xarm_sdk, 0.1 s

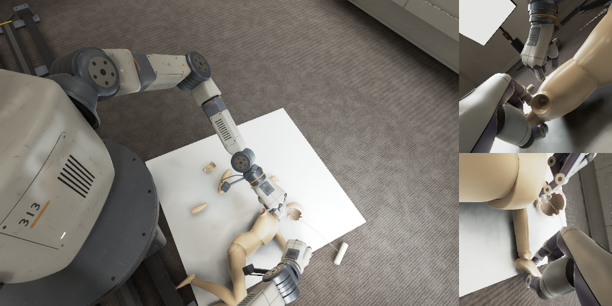R 636 77 24, 44 -1 -90, 4 100 1, 7, tips 16 32 124, 15 62 125, 7 45 63, -10 42 56, -22 42 51. L 544 191 45, 42 -26 -87, -69 54 -49, 13, tips 15 -27 124, 15 -67 126, 6 -44 63, -10 -42 56, -22 -41 51. Base. Camera 428 -81 908, -9 47 -88, 97 24 3
right.set_servo_cartesian([636.4, 77.2, 24.4, 179.6, 25.9, 177.8])
right.set_gripper_position(58)
right.move_thumb(16.3, 31.6, 123.7)
right.move_index(15.3, 61.7, 125.1)
right.move_middle(6.6, 44.7, 62.8)
right.move_ring(-9.8, 42.5, 55.9)
right.move_little(-22.2, 41.6, 50.9)
left.set_servo_cartesian([543.8, 191.3, 45.0, -150.7, 2.9, -126.4])
left.set_gripper_position(115)
left.move_thumb(14.9, -27.4, 124.5)
left.move_index(14.7, -66.6, 125.8)
left.move_middle(6.4, -44.2, 63.1)
left.move_ring(-10.3, -41.5, 56.4)
left.move_little(-21.7, -41.4, 51.2)
base.move(0.0, 0.0, 0.0)

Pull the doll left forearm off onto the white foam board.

right.set_servo_cartesian([645.9, 68.3, 26.1, 180.0, 26.7, 177.7])
right.set_gripper_position(0)
right.move_thumb(19.4, 60.5, 111.1)
right.move_index(21.3, 32.0, 111.2)
right.move_middle(6.5, 44.9, 63.6)
right.move_ring(-10.2, 42.3, 55.9)
right.move_little(-22.0, 41.5, 50.8)
left.set_servo_cartesian([543.4, 191.7, 45.1, -150.8, 2.9, -126.4])
left.set_gripper_position(5)
left.move_thumb(18.2, -58.4, 112.5)
left.move_index(20.8, -34.0, 112.1)
left.move_middle(6.4, -45.2, 62.1)
left.move_ring(-10.2, -43.5, 55.4)
left.move_little(-21.2, -41.0, 51.3)
